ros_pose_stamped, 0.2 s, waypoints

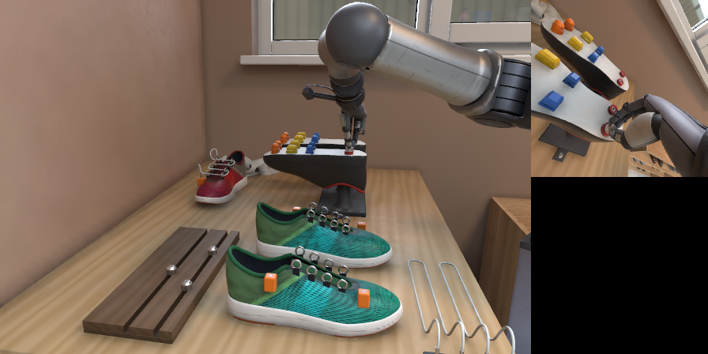R 1 -509 176, 0 -1 -100, -95 -32 0, 4, tips 10 33 102, 20 47 104, 6 52 105, -8 35 49. Base. Camera 855 112 382, -66 -70 -27, -73 68 0
pose: {position: {x: 0.0009, y: -0.5094, z: 0.1765}, orientation: {x: 0.813, y: -0.583, z: 0.003, w: 0.002}}
gripper: {position: 0.0035}
thumb: {thumb_x: 0.0098, thumb_y: 0.0331, thumb_z: 0.1024}
index: {index_x: 0.0198, index_y: 0.0467, index_z: 0.1044}
middle: {middle_x: 0.0060, middle_y: 0.0518, middle_z: 0.1053}
ring: {ring_x: -0.0084, ring_y: 0.0346, ring_z: 0.0486}
base: {forward: 0.0000, left: 0.0000, turn_left: 0.000}

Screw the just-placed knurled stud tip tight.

pose: {position: {x: -0.0001, y: -0.5077, z: 0.1733}, orientation: {x: 0.722, y: -0.692, z: 0.000, w: 0.002}}
gripper: {position: 0.0000}
thumb: {thumb_x: 0.0142, thumb_y: 0.0410, thumb_z: 0.0999}
index: {index_x: 0.0185, index_y: 0.0431, index_z: 0.1029}
middle: {middle_x: 0.0052, middle_y: 0.0421, middle_z: 0.1010}
ring: {ring_x: -0.0083, ring_y: 0.0351, ring_z: 0.0485}
base: {forward: -0.0001, left: 0.0000, turn_left: 0.000}
